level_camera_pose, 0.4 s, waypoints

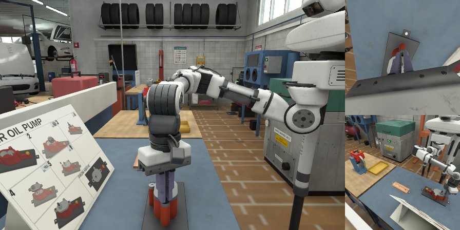R -16 297 455, 0 100 0, -86 0 -51, 8. Base. Camera 383, 0 23 97, 100 0 0
R496574364500600500414500449008 B500500500

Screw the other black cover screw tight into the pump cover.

R496574364500600500403500477023
